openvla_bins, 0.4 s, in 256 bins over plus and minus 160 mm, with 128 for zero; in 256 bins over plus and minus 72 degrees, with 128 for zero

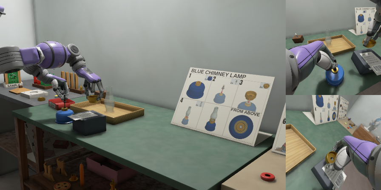R -225 8 1439, 2 97 24, 90 10 -43, 45, tips 16 15 125, 23 74 125, 6 75 125, -11 43 56. L -389 12 1550, 37 91 -19, -73 16 -67, 0, tips 15 -37 124, 16 -57 125, 6 -44 68, -10 -40 60. Base. Camera 482, 0 -97 -22

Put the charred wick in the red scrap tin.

128 128 128 128 128 128 79 128 130 128 128 127 128 128 127 128 128 128 128 128 106 123 128 128 128 0 128 128 128 128 128 128 128 128 126 128 127 127 128 128 128
